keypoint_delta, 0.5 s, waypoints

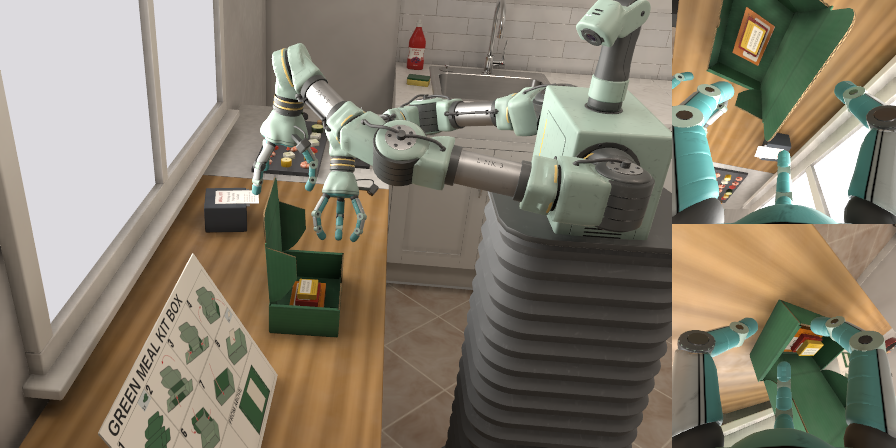R 41 786 1381, -2 87 -50, -5 -50 -87, 66, tips 0 -41 146, 36 21 147, -35 20 147. L -94 591 1261, -13 99 0, -54 -7 -84, 117, tips 0 67 147, 57 -33 147, -57 -33 147. Base. Camera 1765, 2 48 88, 100 -5 0

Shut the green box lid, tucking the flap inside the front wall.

R492502500501502502500497495t500500500i500500500m500500500 L513539493497500496502500504t500500500i500500500m500500500 B500500500
